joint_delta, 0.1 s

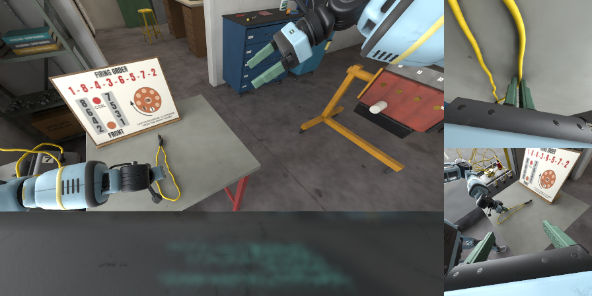R joints 118 40 -94 86 139 -63 -50, 516 -88 1232, 0 77 -64, 100 -1 0, 100. L joints 68 57 -93 125 26 -80 -79, 401 282 859, 47 18 -86, -37 93 -1, 6. Torso joints 500. Base. Head 0 52. Camera 112 0 1418, 62 0 -79, 0 -100 0

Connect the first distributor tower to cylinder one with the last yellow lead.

L500500500499500501500494
